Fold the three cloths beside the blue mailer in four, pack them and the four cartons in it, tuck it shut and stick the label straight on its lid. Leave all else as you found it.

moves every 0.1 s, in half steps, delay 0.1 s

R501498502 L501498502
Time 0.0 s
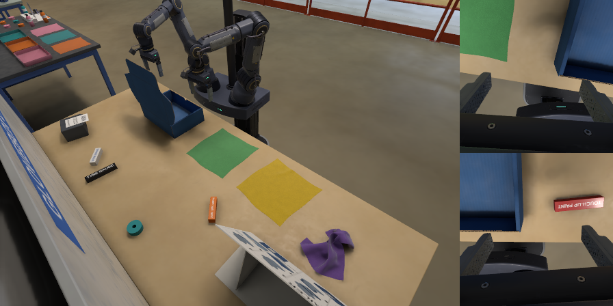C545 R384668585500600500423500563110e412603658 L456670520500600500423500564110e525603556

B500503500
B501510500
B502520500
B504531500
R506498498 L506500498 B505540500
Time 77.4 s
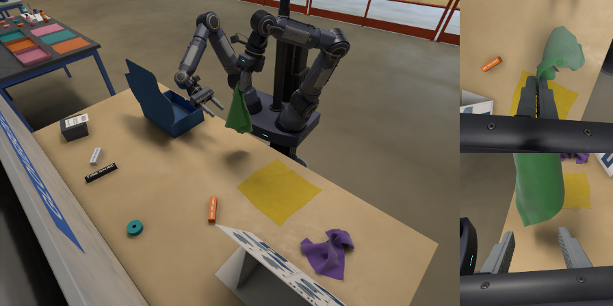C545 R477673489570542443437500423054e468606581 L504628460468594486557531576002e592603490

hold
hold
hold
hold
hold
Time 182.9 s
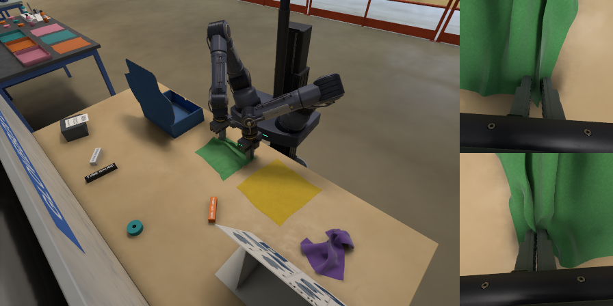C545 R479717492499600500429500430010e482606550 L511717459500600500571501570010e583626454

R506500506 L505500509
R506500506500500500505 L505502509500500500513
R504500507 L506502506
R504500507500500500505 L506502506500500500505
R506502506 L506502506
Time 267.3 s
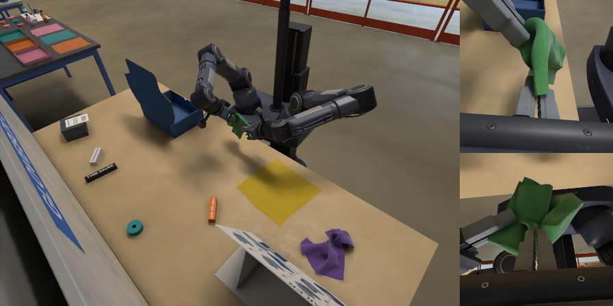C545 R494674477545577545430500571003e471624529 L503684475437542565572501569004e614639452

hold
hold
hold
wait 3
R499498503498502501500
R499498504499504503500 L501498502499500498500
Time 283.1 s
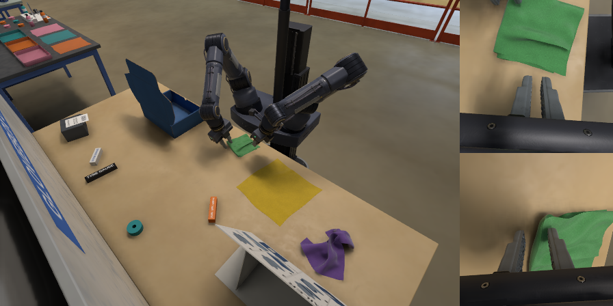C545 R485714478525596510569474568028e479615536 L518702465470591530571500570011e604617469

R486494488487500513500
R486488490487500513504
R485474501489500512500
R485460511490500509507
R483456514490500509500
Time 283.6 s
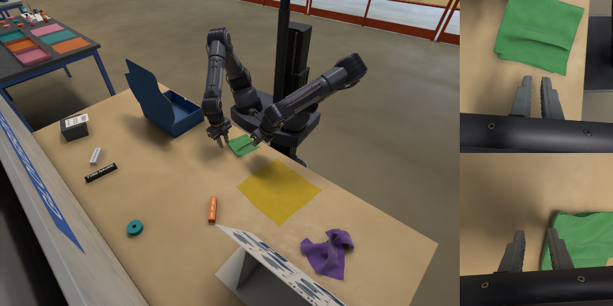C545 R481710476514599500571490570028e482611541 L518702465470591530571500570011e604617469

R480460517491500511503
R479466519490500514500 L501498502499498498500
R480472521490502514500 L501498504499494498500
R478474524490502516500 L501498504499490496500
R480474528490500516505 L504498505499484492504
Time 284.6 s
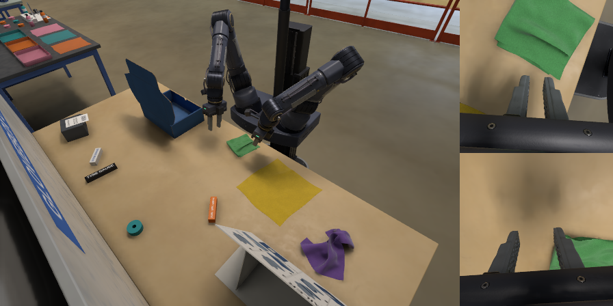C545 R469694489487597481570522568046e486601567 L518701467475594522550493587020e601613474

R478484543490500516500 L501498515499466485500
R478486543492502513500 L498498513499468484500
R480490540494502513503 L497498516499468484505
R483494533493500511500 L497500516499468485500
R487496530494500508500 L497500516499466485503
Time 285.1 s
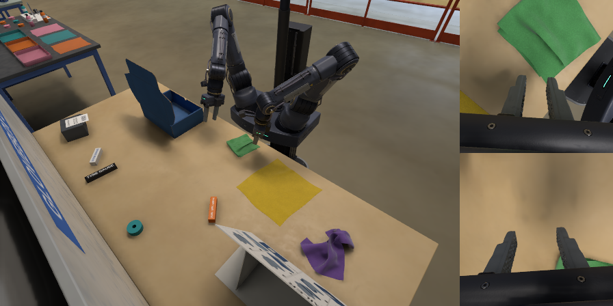C545 R463691500474593473566538565049e484600586 L518701471484598514516488598025e596610476

R488496527496500508500 L495500518499466485500
R492496520496500506500 L495500518499466485500
R494498515 L493502517498466488500
R497498509499500503500 L492504520494466489500
L490512522493466492500
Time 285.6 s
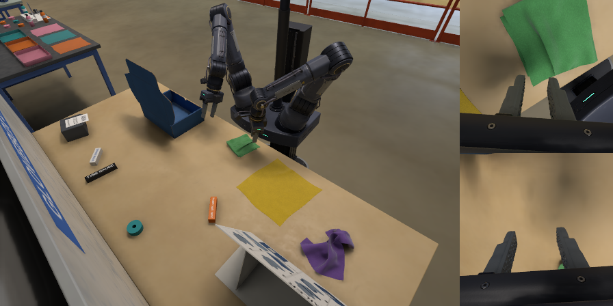C545 R461690505471591470565542564049e483601592 L516702475492599509486489598028e592609476

L488518523493466492500
L487522523495468491500
R501500502 L485522524494468494500
L488520521494474496500
L490516516497480497500
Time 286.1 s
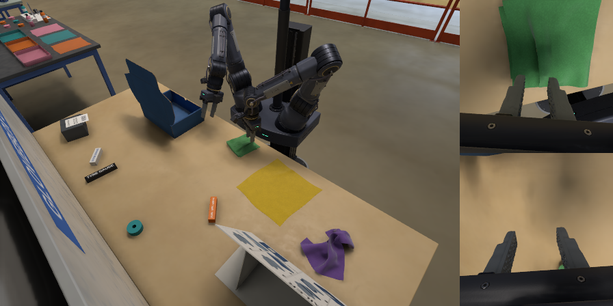C545 R461690505470590470564543564049e483601593 L512707481498600501456498590028e582609474

L493510511497486497500
L496504508497492499500
L499502504
hold
hold
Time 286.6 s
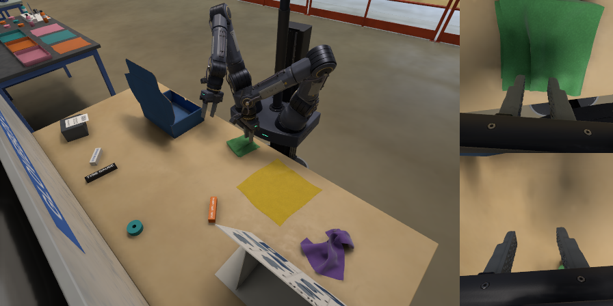C545 R461690505470590470564543564049e483601593 L511710483499600500448500585028e577610473

hold
hold
hold
L502498499
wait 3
L501502502
L501506502
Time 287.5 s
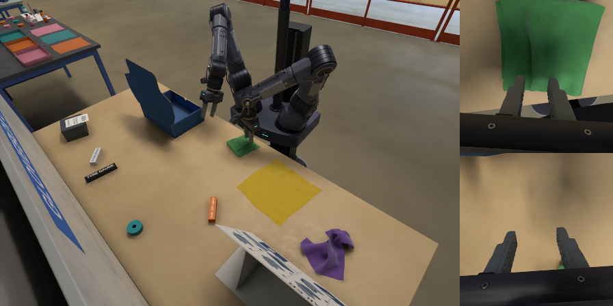C545 R461690505470590470564543564049e483601593 L511710482499600500448500585028e577610473

L501510502
L501510502499498498500
L501510502e492508488
L501510502
L503510501
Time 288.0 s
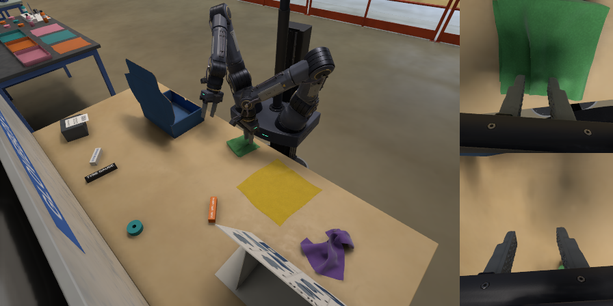C545 R461690505470590470564543564049e483601593 L511713483500600499447501585028e576611472

L503510501
L503510501
L501510502
L500508500
L500506500
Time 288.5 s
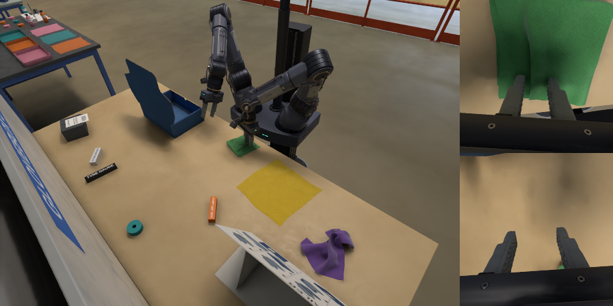C545 R461690505470590470564543564049e483601593 L511716483500600499447501585028e574612470

L501506502
L501506502
L502504499
L503506501
L501498502
hold
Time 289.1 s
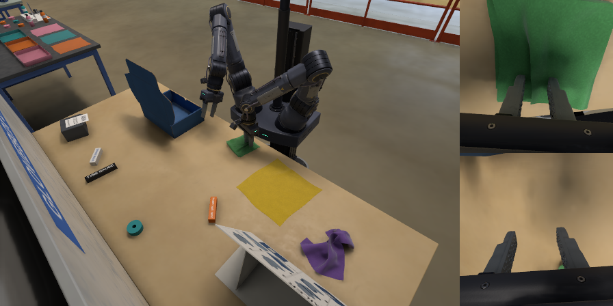C545 R461690505470590470564543564049e483601593 L511717482500600499447501585028e573613470

hold
L503500501
hold
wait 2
L501500502503500501500
hold
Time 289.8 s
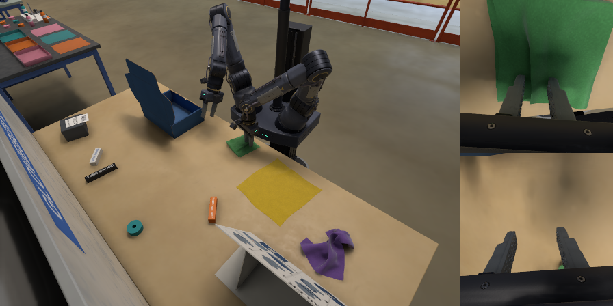C545 R461690505470590470564543564049e483601593 L511717482500600499447501585028e573613470

hold
L502502499500502500504
hold
hold
hold
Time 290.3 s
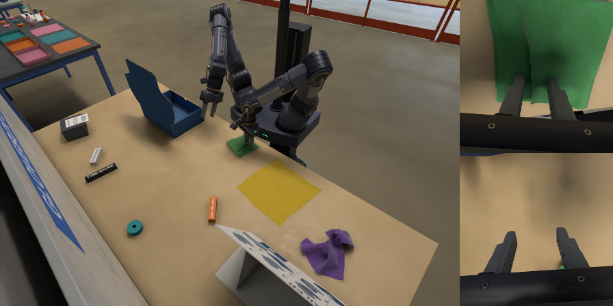C545 R461690505470590470564543564049e483601593 L511717482500600501448499585032e574613469

L502500499
hold
L504502499500500500504
hold
L504500499
hold
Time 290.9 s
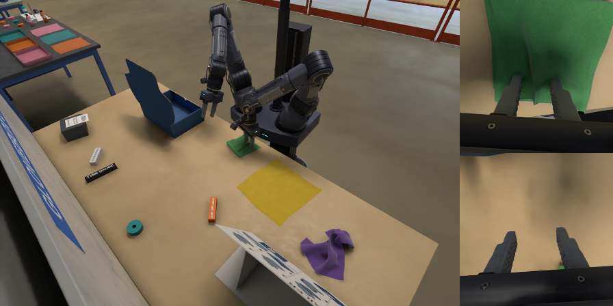C545 R461690505470590470564543564049e483601593 L511717482500600501448499585035e574613469

L502502499500500500504
L502502499
L503500497
hold
L502502499500498500504
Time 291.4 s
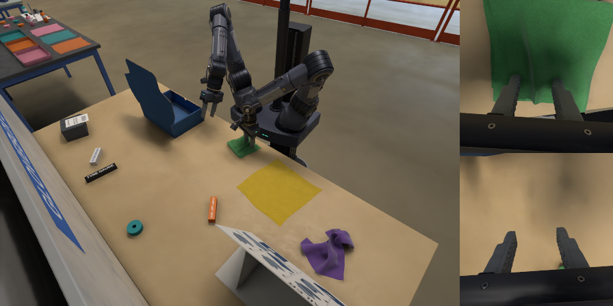C545 R461690505470590470564543564049e483601593 L512717481500600501448499585039e574613469

L502502499
L504500499
hold
L502502499500500500504
L502502499
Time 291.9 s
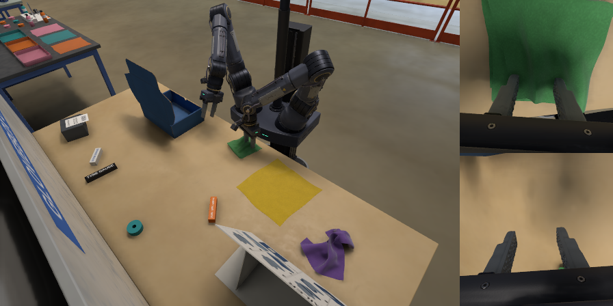C545 R461690505470590470564543564049e483601593 L512717481500600501447499585047e574613469

L504502499
L504500499
L504500499500500500504
L502502499
L502502499
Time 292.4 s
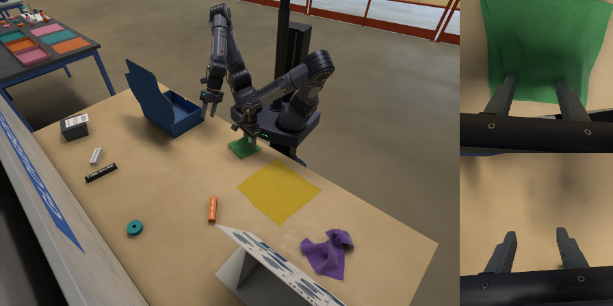C545 R461690505470590470564543564049e483601593 L512717480500600501448500585050e575613469

L502500499
L503500497500500500504
hold
L502502499
L502502499
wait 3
L503500501
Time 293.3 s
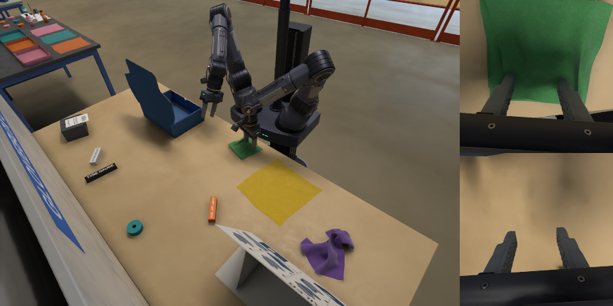C545 R461690505470590470564543564049e483601593 L513717480500600501448500585054e575613469

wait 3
L501498502
L501494502
L500488500
L500482500
L501484502
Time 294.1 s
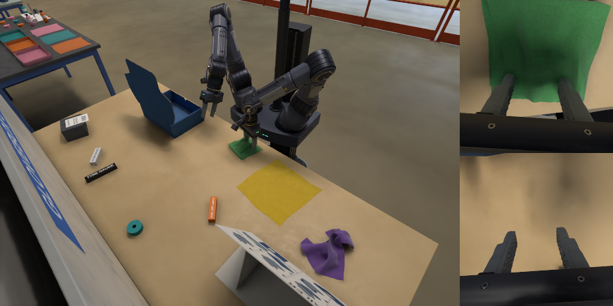C545 R461690505470590470564543564049e483601593 L513715480500600501448500585054e576612470

L498488501499498503500
L490492495499496503500
L485494492500494500500
L482496491500494500500
L482498491
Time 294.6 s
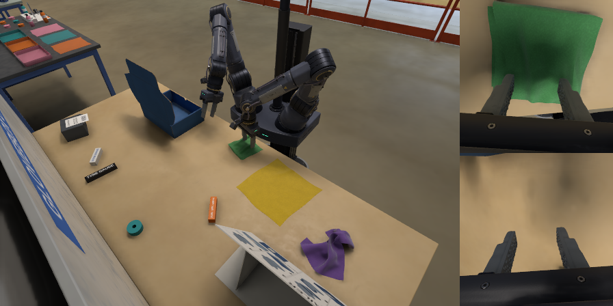C545 R461690505470590470564543564049e483601593 L510713478500600500445499583054e576612470

L484502490498498501500
L487504492
L487506494
L487508494
L492506496
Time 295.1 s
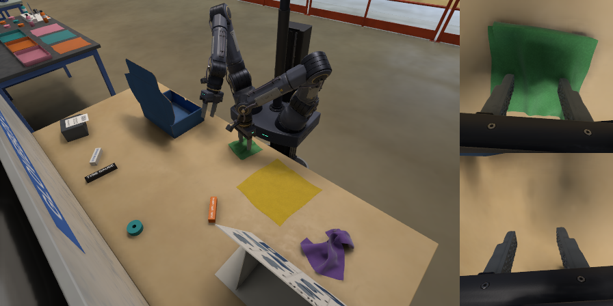C545 R461690505470590470564543564049e483601593 L505714476499600500444500583054e572614468

L496504499
hold
L500500500
hold
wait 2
L501502502502500499500
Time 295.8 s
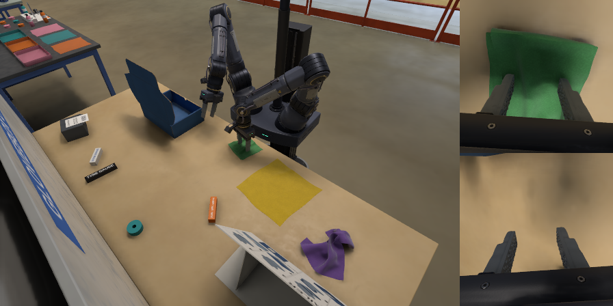C545 R461690505470590470564543564049e483601593 L505715475499600500444500583054e571614468

L501504502
L503506501
L503506501
L501506502
L500504500
